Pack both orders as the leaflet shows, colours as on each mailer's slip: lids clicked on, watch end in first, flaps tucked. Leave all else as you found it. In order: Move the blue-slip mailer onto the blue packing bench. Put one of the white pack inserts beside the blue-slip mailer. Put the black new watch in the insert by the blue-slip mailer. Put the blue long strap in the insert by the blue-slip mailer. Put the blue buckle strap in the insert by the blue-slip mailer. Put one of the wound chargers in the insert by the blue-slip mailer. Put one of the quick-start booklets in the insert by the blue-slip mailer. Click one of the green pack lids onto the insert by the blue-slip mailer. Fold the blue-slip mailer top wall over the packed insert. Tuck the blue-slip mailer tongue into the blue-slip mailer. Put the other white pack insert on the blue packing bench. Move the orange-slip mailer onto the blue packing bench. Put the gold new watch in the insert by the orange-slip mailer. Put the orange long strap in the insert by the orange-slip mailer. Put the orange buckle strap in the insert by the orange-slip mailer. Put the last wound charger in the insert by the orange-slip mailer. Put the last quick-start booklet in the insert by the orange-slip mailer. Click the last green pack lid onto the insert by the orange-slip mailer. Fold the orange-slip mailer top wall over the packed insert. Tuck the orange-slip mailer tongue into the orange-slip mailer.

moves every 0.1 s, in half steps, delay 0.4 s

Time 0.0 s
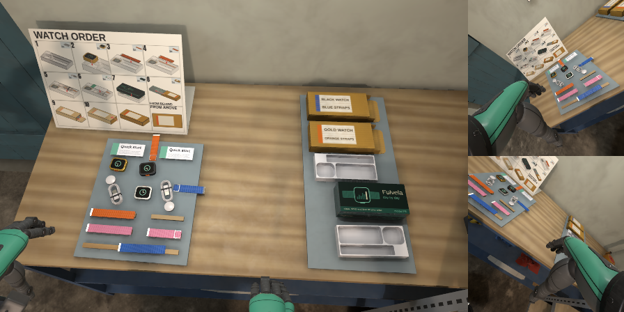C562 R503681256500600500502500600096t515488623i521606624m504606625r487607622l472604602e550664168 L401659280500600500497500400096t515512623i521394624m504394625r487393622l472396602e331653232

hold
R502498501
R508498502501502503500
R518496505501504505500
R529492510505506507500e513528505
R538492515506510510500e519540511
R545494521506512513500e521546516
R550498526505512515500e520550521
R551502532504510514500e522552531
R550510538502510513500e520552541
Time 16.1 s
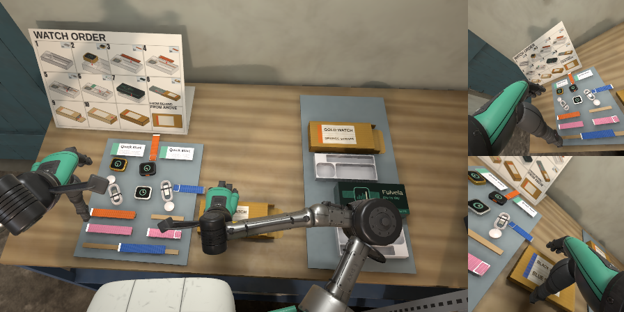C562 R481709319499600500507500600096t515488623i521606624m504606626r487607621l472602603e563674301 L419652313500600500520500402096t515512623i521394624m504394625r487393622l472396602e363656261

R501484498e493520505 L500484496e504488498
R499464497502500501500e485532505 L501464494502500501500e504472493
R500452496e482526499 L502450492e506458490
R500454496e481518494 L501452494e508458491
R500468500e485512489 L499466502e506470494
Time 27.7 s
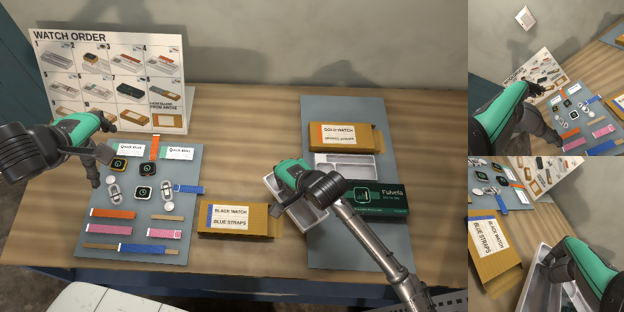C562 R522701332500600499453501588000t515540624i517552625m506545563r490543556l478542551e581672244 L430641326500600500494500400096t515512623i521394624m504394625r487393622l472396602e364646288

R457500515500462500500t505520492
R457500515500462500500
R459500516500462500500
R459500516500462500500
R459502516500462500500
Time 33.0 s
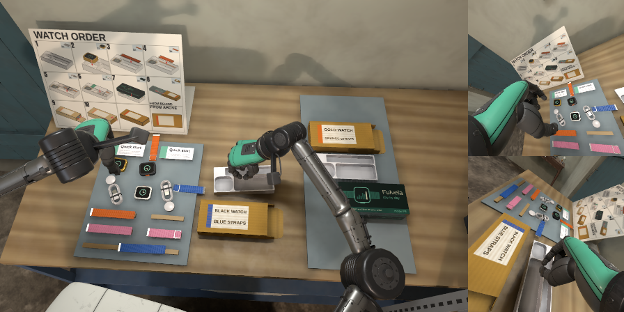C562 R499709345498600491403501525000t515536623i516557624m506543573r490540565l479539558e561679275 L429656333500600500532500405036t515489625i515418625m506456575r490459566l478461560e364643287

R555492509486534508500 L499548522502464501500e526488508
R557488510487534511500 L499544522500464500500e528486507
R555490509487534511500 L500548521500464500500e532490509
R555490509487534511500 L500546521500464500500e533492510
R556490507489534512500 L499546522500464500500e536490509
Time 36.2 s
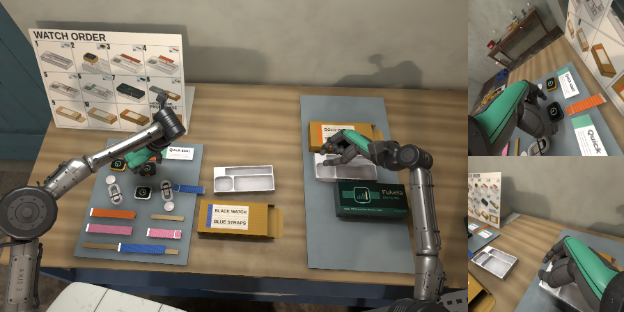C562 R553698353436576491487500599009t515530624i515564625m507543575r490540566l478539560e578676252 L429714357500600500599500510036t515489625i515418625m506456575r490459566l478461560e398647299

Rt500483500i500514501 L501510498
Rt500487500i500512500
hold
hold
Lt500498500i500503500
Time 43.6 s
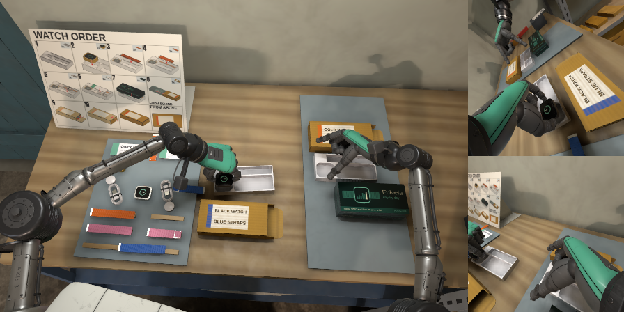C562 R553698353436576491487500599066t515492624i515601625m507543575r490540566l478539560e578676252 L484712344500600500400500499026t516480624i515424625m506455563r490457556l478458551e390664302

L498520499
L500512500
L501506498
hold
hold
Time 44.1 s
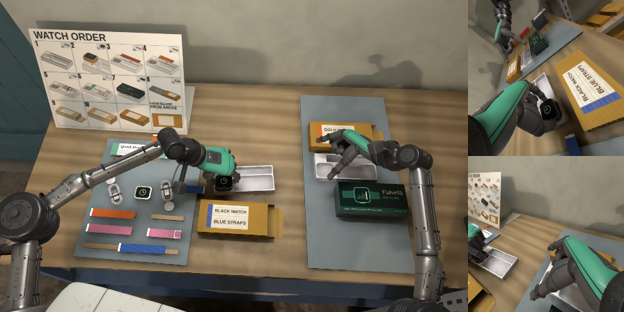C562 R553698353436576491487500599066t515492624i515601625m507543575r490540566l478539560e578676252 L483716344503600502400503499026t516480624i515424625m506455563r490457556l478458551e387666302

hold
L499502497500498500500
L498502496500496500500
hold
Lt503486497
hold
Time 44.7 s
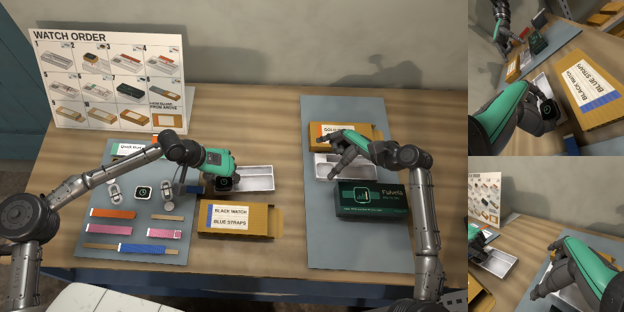C562 R553698353436576491487500599066t515492624i515601625m507543575r490540566l478539560e578676252 L484717344503600502400503499026t515480624i515424625m506455563r490457556l478458551e387667302

hold
Lt501493499i500508499
Lt499500500i500500501
Lt499501500i500499500
Lt500502500i501499500
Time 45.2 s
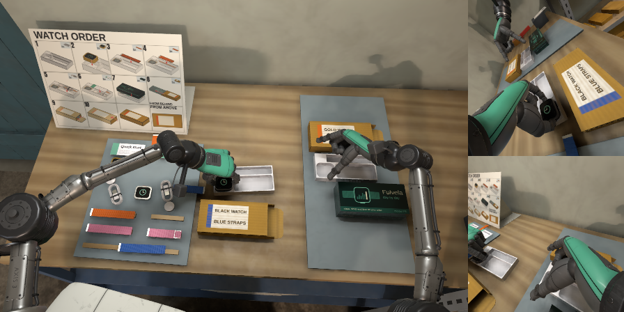C562 R553698353436576491487500599066t515492624i515601625m507543575r490540566l478539560e578676252 L483717344503600502400503497026t515480624i515424626m506455563r490457556l478458551e386666302

Lt500503500i500499499
Lt500504500i500498499
Lt501507501i500496500m500501504r500500503l501502503
Lt501508501i500498500m500501507r500501504l500501503
Lt501508500m500501507r500502507l501502506
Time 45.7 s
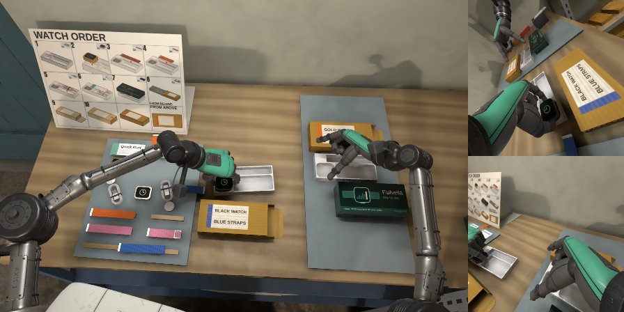C562 R553698353436576491487500599066t515492624i515601625m507543575r490540566l478539560e578676252 L483717344503600502400503497028t514481624i515421626m506455563r490457556l478458551e386666302

Lt501507500i500501500m500500506l500501503
L498496499t501506500m500500504r500499503
L498488499m500500503r500500502l500500502
L500472500r500500502
L500456500t500497500r500501503
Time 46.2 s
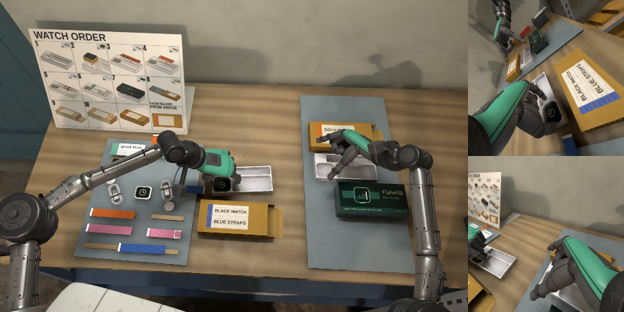C562 R553698353436576491487500599066t515492624i515601625m507543575r490540566l478539560e578676252 L483717344503600502400503497034t515487624i515418625m506457570r490459560l478460554e386666302

L501458498t500496500r500501501l501500501e501476498
Lr500501501l501500501
L500494500
Ll500501501
hold
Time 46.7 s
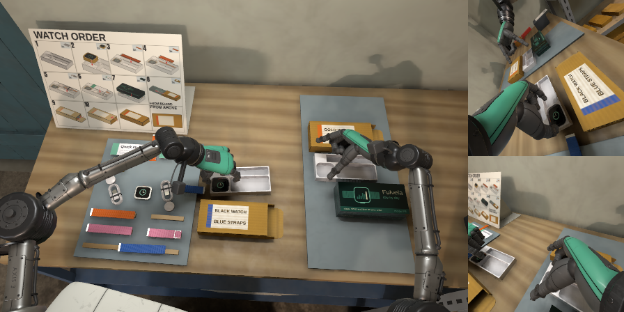C562 R553698353436576491487500599066t515492624i515601625m507543575r490540566l478539560e578676252 L483712344503600502400503497039t515492624i515419625m506457574r490459565l478460558e386664301

R500494500 L499494497e500508500
R499480497e496498500 L499482497e502520497
R499464497503500499500e491492499 L501466498e507518492
R499454497e487482502 L501452498503500499500e514508487
R499444497e483474506 L499444497e518498485
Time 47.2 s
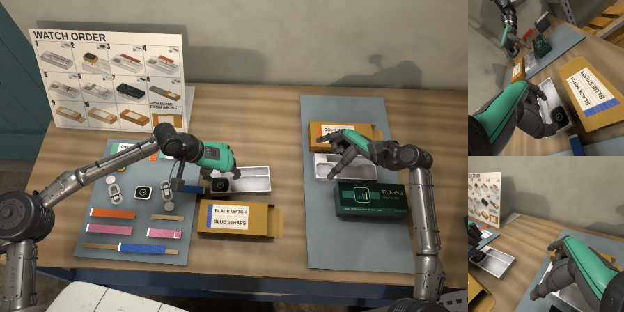C562 R553698353436576491487500599066t515492624i515601625m507543575r490540566l478539560e578676252 L483709344503600502400503497036t515488624i515419625m506457574r490460566l479461559e386662301

R499446497e482470508 L498446499e519488483
R498456499e484468504 L500456500e519480483
R499462502e484466504 L500462500e518476485
R500462500e484466504 L501462498e518476485
R500458500e484466504 L500460500e518474485
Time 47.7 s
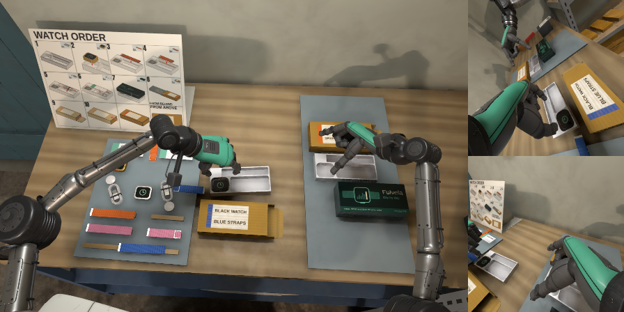C562 R553687352436577493487499599066t515492624i515601625m507543575r490540566l478539560e575672253 L483698343504600503400504497036t515488624i515419625m506457574r490460566l479461559e389665299

R498462499e484466504 L500462500e518474485
R499464502e483466506 L500464500e518474485
R499464502e482466508 L500464500e521476484
R499462502e479468509 L500462500499500502500e523476483
R500470500498500499500e479470509 L500468500e523478483
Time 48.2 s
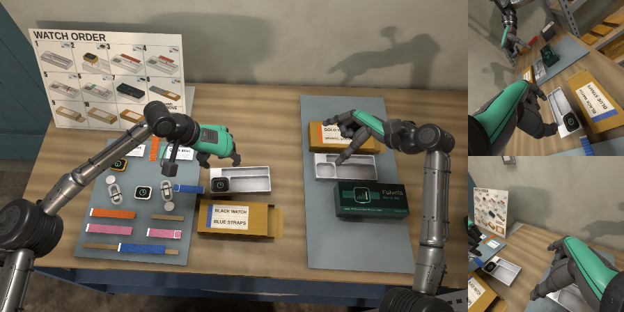C562 R553675352436577492487499599066t515492624i515601625m507543575r490540566l478539560e570663254 L483687343504600503400504497036t515488624i515419625m506457574r490460566l479461559e393658295

R500482500e480476507 L500482500e521488484
R499496502e485494505 L500496500498500499500e516502488
Le507508495
hold
hold
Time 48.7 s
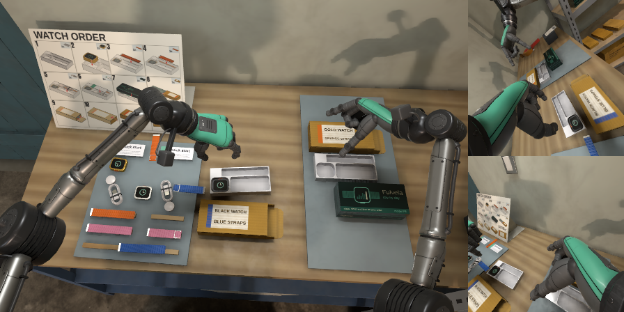C562 R553665353436577492487499599066t515492624i515601625m507543575r490540566l478539560e565654257 L483677344503600502400503497036t515488624i515419625m506457574r490460566l479461559e399652290

hold
R498538496499500502500 L480508482502484501500t500497500i500503500
R496580495 L462520466500470500500t500491500i500509500
R493600496 L453526461500464500500t500488500i500512500
R494596499 L456522461500464500500t500499500i500501500
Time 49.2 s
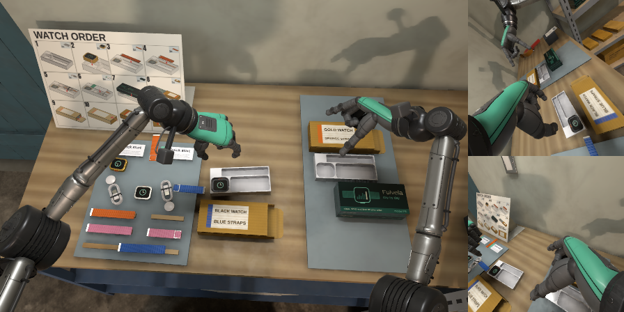C562 R553666353437577492487500599066t515492624i515601625m507543575r490540566l478539560e563653257 L483677344503600502400503497036t515488624i515419625m506457574r490460566l479461559e401652289

R497596498502502501500 L457524459498464499500t500495499i500505499m500500499r500500499l500499499
R498590496 L457524459498464499500t499500500i500503500m500500501r500499500l501500500
R498556496 L456524461497464501500t500497500i500505500
R498518499 L456524461497464501500t500497500m500500501l500500501
R499500502500500500500 L454526460499464502500t500496499i500504499
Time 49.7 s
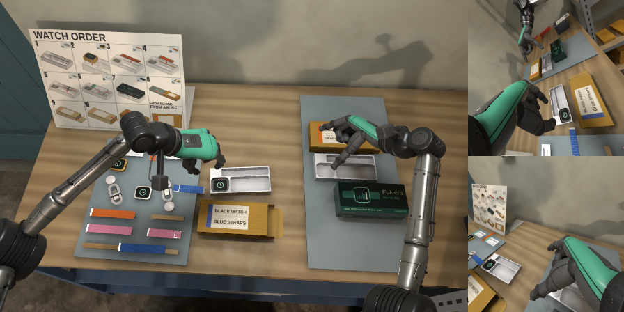C562 R552685353436576491487500599066t515492624i515601625m507543575r490540566l478539560e562661255 L474682336502600503404503472022t515479624i515428626m506457574r490460566l479461559e385661285

R498498499 L454526460499464502500t501491499i501509498m500500497r500500497l500499498
L455524462497464501500t500501500i499500500m500499500r500501500l501500500
L456524461498464499500t500497500i500503500m500500499r500500499l500500499
L456524461500464500500t499503501i499495501m500500501r500500501l500500501
L456526461499464502500m500500501l500500501
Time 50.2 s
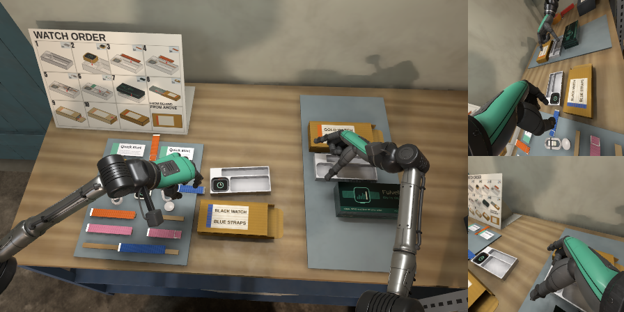C562 R552697352436576492488500599066t515492624i515601625m507543575r490540566l478539560e560666254 L462689326502600503419503441017t515476624i515432625m506457575r490459566l479461560e369667276

L456526461497462501500
L456526461497462501500
L455524462499464502500
L455524462499464502500
L456526461500464500500e476500470
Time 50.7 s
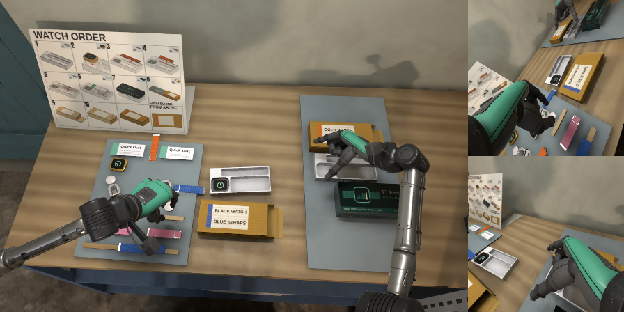C562 R552697352435576492488500599066t515492624i515601625m507543575r490540566l478539560e560666254 L449696315501600503443503418015t515474624i515433625m506457574r490460565l479461559e358671266

L457530462500464500500
L463538467497470501500
L471542474497476501500
L483528486499486502500
hold
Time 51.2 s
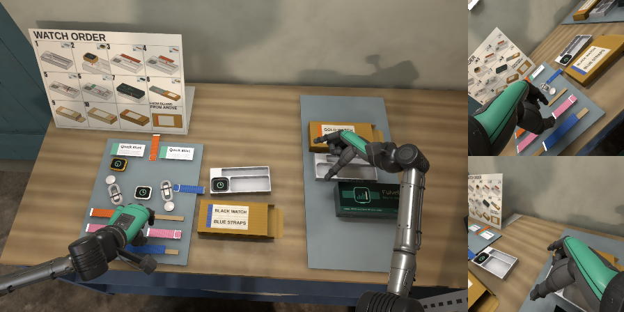C562 R552697352435576492488500599066t515492624i515601625m507543575r490540566l478539560e560666254 L437703305501600503475503403016t515475624i515432625m506456574r490460566l479461560e350673256

hold
L500498500500500500500
hold
hold
hold
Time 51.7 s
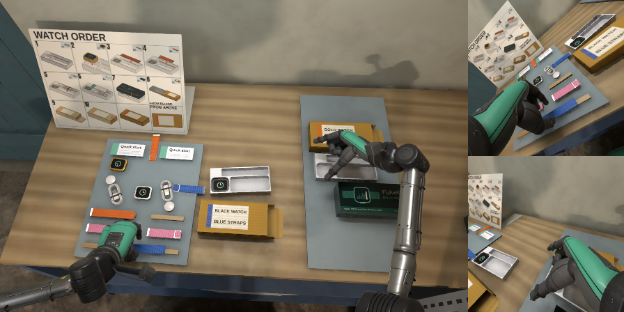C562 R551697352436576492488500599066t515492624i515601625m507543575r490540566l478539560e560666254 L431710299500600503493503400016t515475624i515432625m506456574r490460566l479461560e347674251

R503498499
hold
R500498500
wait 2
L500526500
L501548503500498500500
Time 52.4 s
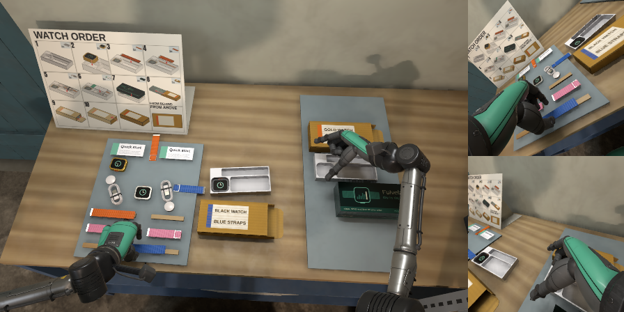C562 R552697352436576492488500599066t515492624i515601625m507543575r490540566l478539560e560666254 L431710299500600503493502400016t515475624i515432625m506456574r490460566l479461560e347674251

L501544503
L500528500
L500522500
L500518500
L501512498
L498508499
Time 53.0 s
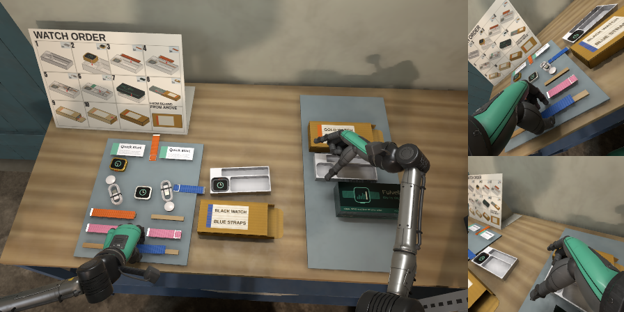C562 R552697352436576492488500599066t515492624i515601625m507543575r490540566l478539560e560666254 L431718299500600502494502400016t515475624i515432625m506456574r490460566l479461560e347676249

Lt501500500
Lt501501500
Lt501498500i500502500
Lt501496500i500505500
hold
Li500505500
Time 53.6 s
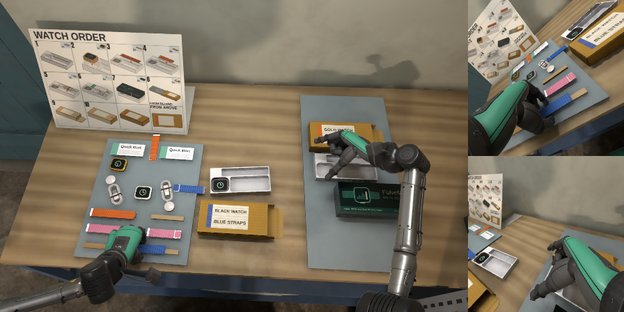C562 R552697352436576492488500599066t515492624i515601625m507543575r490540566l478539560e560666254 L431720299500600502494502400016t514474624i515432625m506456574r490460566l479461560e347677248

Lt500496500i500505500
Li500505500
Lt501495500i501505500
Lt501497499i501503499
Lt501493499i501506498m500500498r500500499l500500499
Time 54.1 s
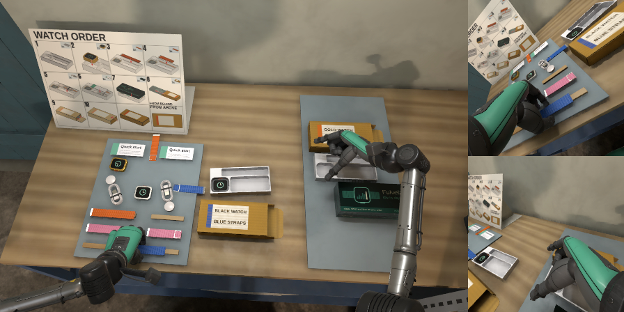C562 R552697352436576492488500599066t515492624i515601625m507543575r490540566l478539560e560666254 L431720299500600502494502400012t514474624i515437626m506456574r490460566l479461560e347677248

Lt501488497i501510496m500500497r500500497l500500497
Lt501487497m500500497l501500497
L499498502t502486497i502510497m500500497r500500497
L499486502m500500497r500500497l501499498
L506460506502500501500m500500497l500500498
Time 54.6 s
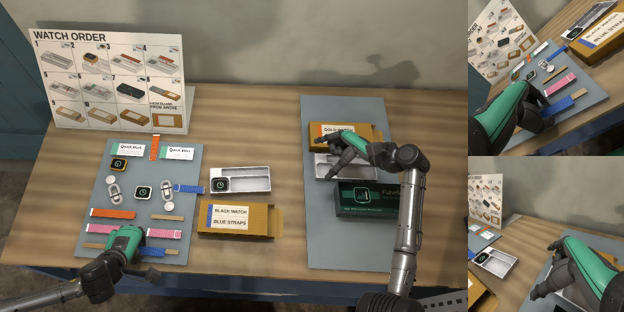C562 R552697352436576492488500599066t515492624i515601625m507543575r490540566l478539560e560666254 L431720299500600502494502400010t514474624i516441625m506456573r490460565l479461559e347677248

L515440513m500500497r500500497l500500498e520496534
L544452537500498500500m500500497r500500497l500500498e550510554
L569478560e580526566
L584492571500498500500m500500497r500499498l500499498e593526567
L584498574502498501500
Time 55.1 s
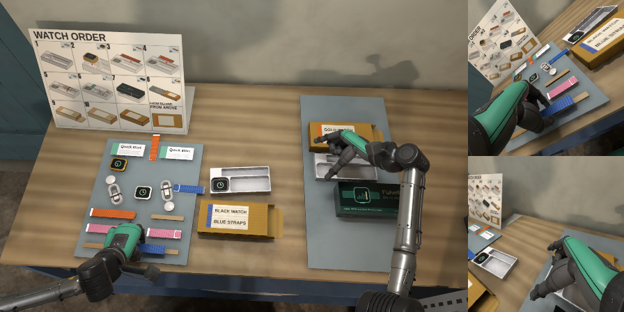C562 R552697352436576492488500599066t515492624i515601625m507543575r490540566l478539560e560666254 L432715300500600503494503400009t515472624i516440626m506456569r490460561l479460555e348677249

L584496574502498501500
L583498573502496501500m500499498r499499499l500499499
L584498574
L584500574501498498500
L584498574501498498500r500499499l500499499e593474535
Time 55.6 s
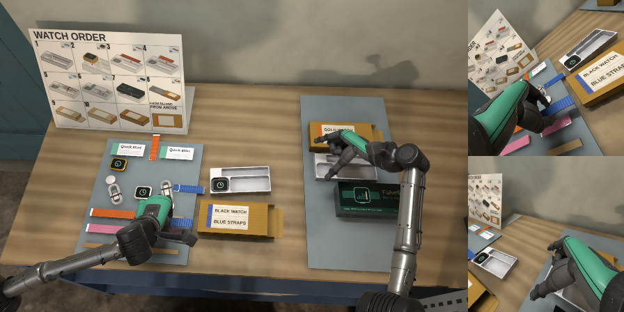C562 R552697352436576492488500599066t515492624i515601625m507543575r490540566l478539560e560666254 L451710317499600502496502400009t515472624i516440626m507456565r491459558l479459552e368681265

L584498574503496499500e595466531
L584498574
L584500571503498499500e601450521
L581500567e596430521
L580500562504496498500e601420512
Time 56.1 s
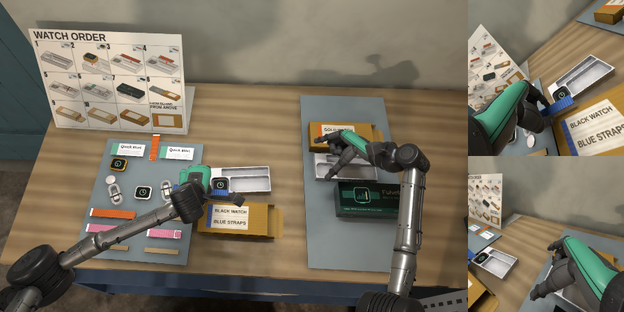C562 R552697352436576492488500599066t515492624i515601625m507543575r490540566l478539560e560666254 L474710337499600501499501400009t515472624i516440626m507455563r490458556l478458551e394678277

L563510539e587440497
L544526511e560470488
L522524499e528492491
L506512497e509500496
L500502500
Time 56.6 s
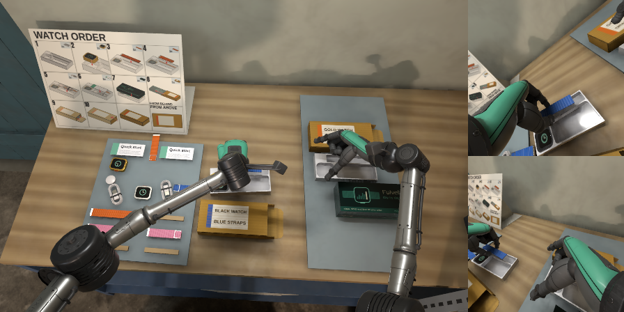C562 R552697352436576492488500599066t515492624i515601625m507543575r490540566l478539560e560666254 L497711354498600501501501400009t515471624i516440626m507455563r490458556l478458551e423662282

hold
hold
hold
L490502501499496497500
L481504501499492495500e475504511
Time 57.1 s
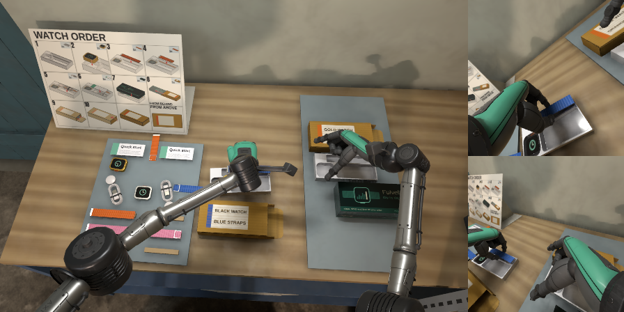C562 R552697352436576492488500599066t515492624i515601625m507543575r490540566l478539560e560665254 L501714354499600502502502400009t515471624i516440626m507455563r490458556l478458551e431658279

L486508501e481500510
L495510501499498497500e494498503
L500506500e500498500
hold
hold
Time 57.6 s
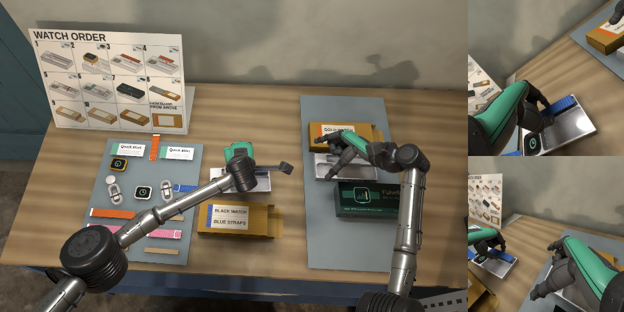C562 R552697352436576492488500599066t515492624i515601625m507543575r490540566l478539560e560666254 L499715354501600502505502400009t515471624i516440626m507455563r490458556l478458551e429658281

hold
hold
Lt502491498i501509497
Lt500497499i500503499
Lt500501500i500499500
Lt500501500i500499500
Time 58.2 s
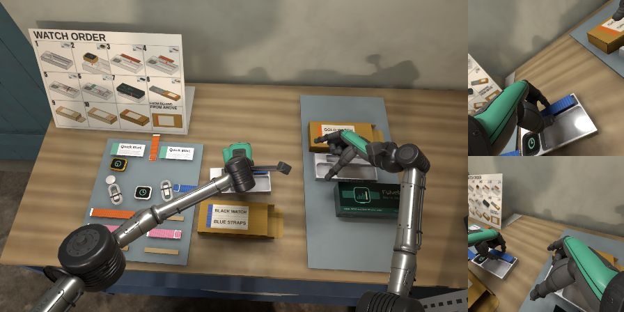C562 R552697352436576492488500599066t515492624i515601625m507543575r490540566l478539560e560666254 L498717354502600502506502400009t515471624i516440626m507455563r490458556l478458551e428658281

Lt500502500i500498500
Lt500502500i500498500
Lt500505500i500493500m500500502r500501501l500501501
Lt500503500i499493500m500499504r500503503l501502504
Lt500501500m500500506r500502506l500501503
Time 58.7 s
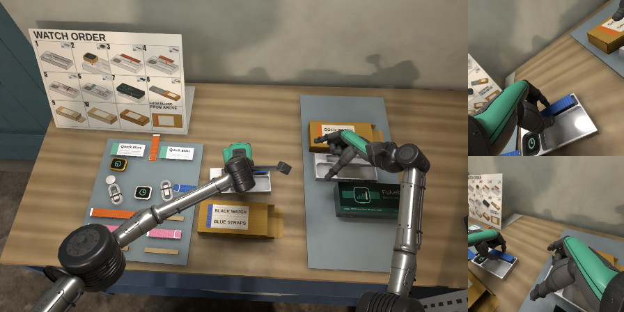C562 R552697352436576492488500599066t515492624i515601625m507543575r490540566l478539560e560666254 L499717354502600502506502400012t515473625i516438626m507455563r490458556l478458551e428658281

Lt500499500m500500506l501502505
L500498500r500500503l500500503
L500488500r500500502l500500503
L501474498m500500502r500500502l500500502e492484509
L498456499r500500502e488468516
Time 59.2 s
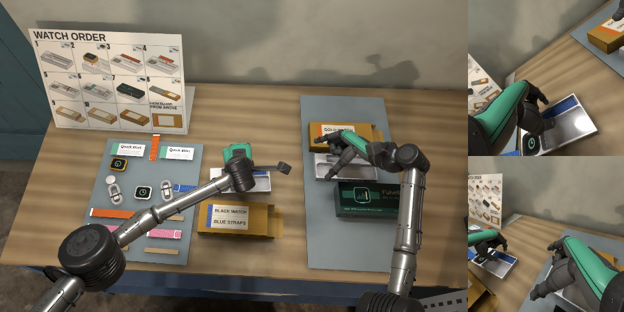C562 R552697352436576492488500599066t515492624i515601625m507543575r490540566l478539560e560666254 L499717354502600502505502400019t515477624i515430626m507455568r490460560l478459554e428658281

L498446499r500500502e487458518
L500462500m500501501r500500502l501500501e494470510
hold
L500498500m500501501l500501501
Lm499500501
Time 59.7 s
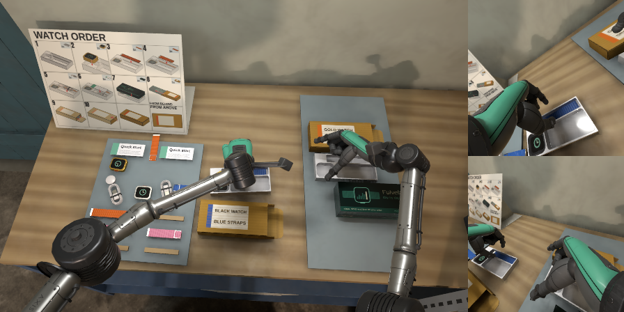C562 R552697352436576492488500599066t515492624i515601625m507543575r490540566l478539560e560666254 L499710354502600502506502400019t515476624i515430626m507455572r490460564l478460558e426655283

Lm499500502
Lm500500501
L499500497
hold
hold
hold
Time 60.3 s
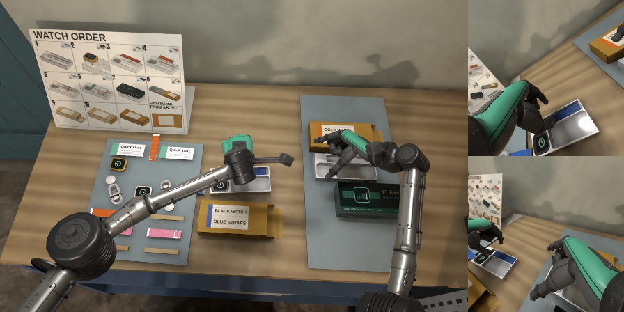C562 R552697352436576492488500599066t515492624i515601625m507543575r490540566l478539560e560666254 L499706354502600502505502400018t515476624i515430626m506456574r490460566l478461560e425651284

L500498500
R500498500
Re508508498 L500496500e496506507
R500498500e511516497 Le491512511
Re511522497 Le490516513
Re511522497 L500494500e492516514
R501496498e513528498 Le491520516
Re514530499 Le490522517
